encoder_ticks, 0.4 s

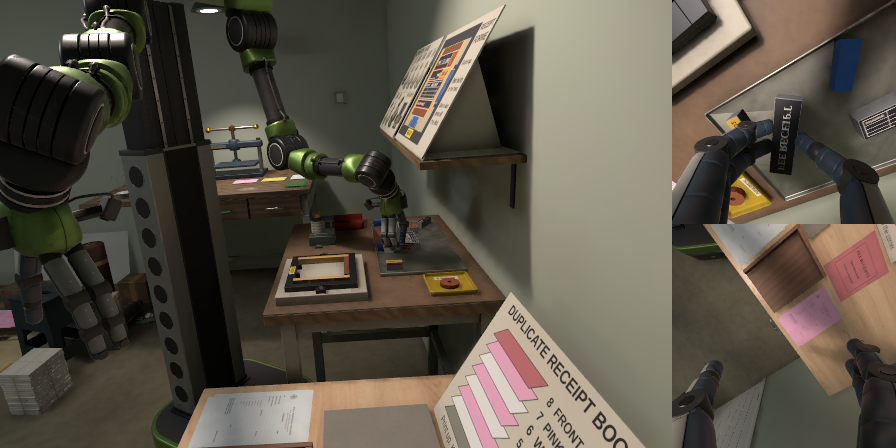R joints 42 64 23 -28 -116 -47, 530 -683 253, 0 0 -100, 100 0 0, 126, tips 0 -75 146, 12 74 147, -12 74 147. L joints -15 12 79 -41 -92 -80, 558 173 60, 11 1 -99, 10 100 2, 20, tips 0 19 145, 12 -18 146, -12 -18 147. Torso joints 727. Base. Camera 1012 -891 473, -50 82 -29, 86 50 -7
2523,2772,2309,1726,732,1508,126,0,-75,146,12,74,147,-12,74,147,1878,2186,2952,1576,996,1140,20,0,19,145,12,-18,146,-12,-18,147,727,0,0,2048

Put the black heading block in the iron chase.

2522,2773,2307,1727,733,1510,126,0,-75,146,12,74,147,-12,74,147,1734,2077,3173,1588,1008,912,5,0,0,137,12,-4,141,-12,-3,141,728,0,0,2048
